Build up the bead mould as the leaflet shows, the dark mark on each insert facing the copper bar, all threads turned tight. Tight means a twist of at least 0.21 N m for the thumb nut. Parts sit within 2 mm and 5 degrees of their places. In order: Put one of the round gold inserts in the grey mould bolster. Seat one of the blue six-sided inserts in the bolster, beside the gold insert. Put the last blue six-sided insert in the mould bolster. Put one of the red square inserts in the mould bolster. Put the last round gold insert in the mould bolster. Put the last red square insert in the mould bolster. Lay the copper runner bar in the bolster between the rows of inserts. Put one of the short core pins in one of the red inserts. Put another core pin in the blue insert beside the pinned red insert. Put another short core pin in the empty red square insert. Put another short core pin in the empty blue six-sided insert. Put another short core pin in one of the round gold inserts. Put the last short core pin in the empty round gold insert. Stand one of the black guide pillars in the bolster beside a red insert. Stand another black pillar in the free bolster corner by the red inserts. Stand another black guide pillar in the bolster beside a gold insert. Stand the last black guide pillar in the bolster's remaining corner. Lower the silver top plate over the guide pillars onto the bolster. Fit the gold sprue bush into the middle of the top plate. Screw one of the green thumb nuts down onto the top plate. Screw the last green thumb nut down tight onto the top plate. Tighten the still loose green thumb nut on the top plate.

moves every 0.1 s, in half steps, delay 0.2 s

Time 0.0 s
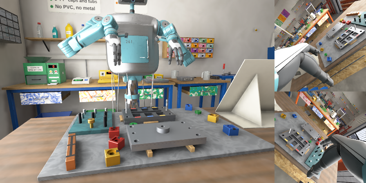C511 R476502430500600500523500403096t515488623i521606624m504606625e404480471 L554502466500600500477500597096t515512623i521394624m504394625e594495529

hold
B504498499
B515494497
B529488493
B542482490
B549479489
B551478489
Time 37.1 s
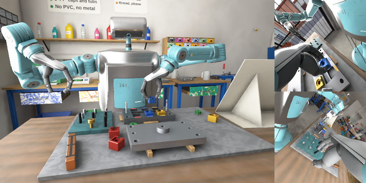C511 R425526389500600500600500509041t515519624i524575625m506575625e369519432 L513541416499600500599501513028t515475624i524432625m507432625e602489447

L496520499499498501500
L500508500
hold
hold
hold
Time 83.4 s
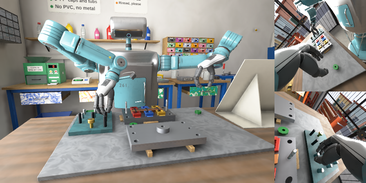C511 R467552401500600500443500418012t515534624i523561625m506561625e417475407 L578526417500600500597500526041t515482624i523426626m507426625e621499484

Rt500504500i500495500m500495500
Rt500499500i501500500m500495500
R501498501m500495500
R501494501t501505498i499497499m500500499
R500478500t501511497i499495499m500499499
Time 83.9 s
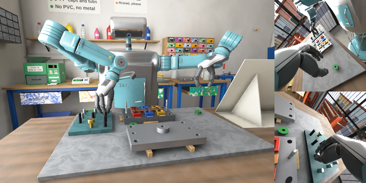C511 R467552401500600500443500418006t515535625i524557626m507555626e417475407 L578526417500600500597500526041t515482624i523426626m507426625e621499484

R500460500m500500499
R501438501i499495498e486462520
R507424499500498500500t501507498i498493498m500498499e489454525
R527436496499494501500
R551462494497488500500
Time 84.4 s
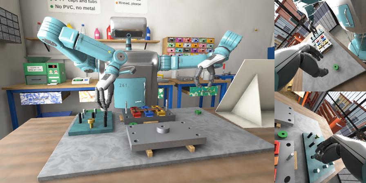C511 R467542401500600500443500418002t514539624i525558626m507555625e415468411 L578526417500600500597500526041t515482624i523426626m507426625e621499484

R583486490496480501500t502507498i499493497
R606496487496476501500
R610502488496476501500t502508498i498493497
R600508490494476500500t503509497i498492497m499498498e579506503
R571522491496482499500t503510497m499497499
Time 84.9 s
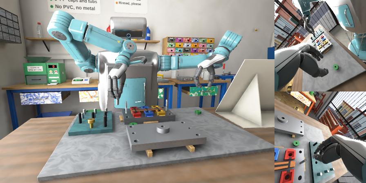C511 R486535398499600497456497410002t514539624i525557626m507554625e432466410 L578526417500600500597500526041t515482624i523426626m507426625e621499484

R541534493497490500500
R517530497m500499500
R506520500
hold
hold
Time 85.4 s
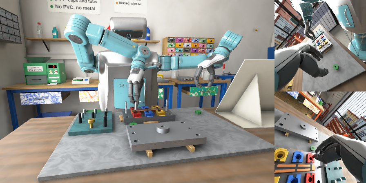C511 R500541397499600495465495406001t514539624i525558626m506553624e442470410 L578526417500600500597500526041t515482624i523426626m507426625e621499484

hold
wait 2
R499502501500500497500
R499506501500500492500
R496510501500500489500
R497512500
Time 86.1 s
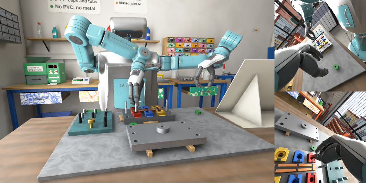C511 R499542397500600495465495406001t514539624i525558626m506553624e441470409 L578526417500600500597500526041t515482624i523426626m507426625e621499484

R499512501
R501514501i497491497
R500512500
R500512500
R500512500
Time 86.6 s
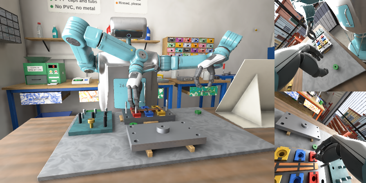C511 R499545397505600495465496406001t514539624i524558626m506553624e440472408 L578526417500600500597500526041t515482624i523426626m507426625e621499484

R500512500
R500512500
R500508500
Rt504509497i498490496m500501500
hold
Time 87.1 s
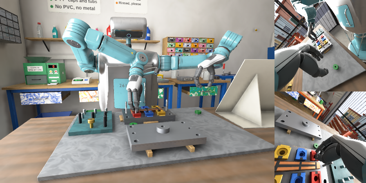C511 R499548397504600495465496406001t514539624i524558626m506553624e441474407 L578526417500600500597500526041t515482624i523426626m507426625e621499484

hold
R500500500500498500500t502506498i499494498
R500502500500496500500t500501500i500499500
R499502499500498500500t500499500i500501500
R499498499500502500500t500498500i500501500m500501500
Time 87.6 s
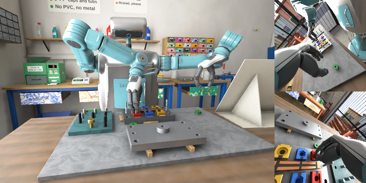C511 R499548397505600495466496406002t514539624i524558626m506554624e440474407 L578526417500600500597500526041t515482624i523426626m507426625e621499484

R500482500t500498500i499502500m500502500
R499462501500502500500t500498500i499502500m500503500
R486444500500506500500t501494500i499506500m500508501e477466511
R466436500503510500500t501494500i500504499m500508501e463460514
R436452502504520501500t501495500
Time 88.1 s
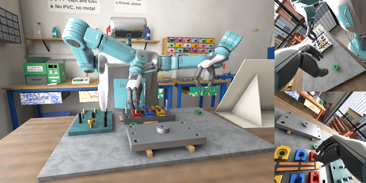C511 R499543397505600495465497406008t514536624i523561626m506556624e438470409 L578526417500600500597500526041t515482624i523426626m507426625e621499484

R409478503504530501500t500497500m500503501
R390494500506538503500
R381500500506542503500t500499500e422482516
R381510503504540504500e427478523
R390522503504538504500e431490519
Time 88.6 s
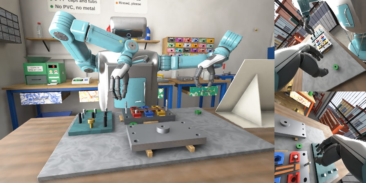C511 R478535398503600497443500418019t515530624i523565625m506564625e420465411 L578526417500600500597500526041t515482624i523426626m507426625e621499484

R415546503504530504500e452518500
R443564500503520503500e476534487
R472568500e499536482
R492558500
R499538501
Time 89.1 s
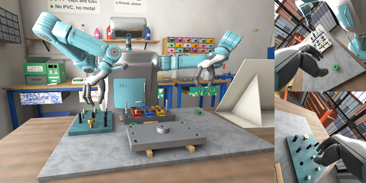C511 R455545399501600500424500435019t515530624i523565625m506564626e409469411 L578526417500600500597500526041t515482624i523426626m507426625e621499484

R500520500500502500500
R501508499
R501502499500500500500
hold
hold
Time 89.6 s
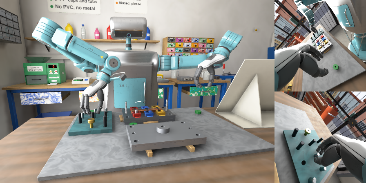C511 R455553399500600500423500436019t515530624i523565625m506564626e411472409 L578526417500600500597500526041t515482624i523426626m507426625e621499484

hold
R501500501t500504500i500496500m501495500
R503498500
Rt500504500i500496500m500494499
Rt500504500i500496500m500494499
Rt500504500i500496500m500495500
Rt500504500i500496500m500496500
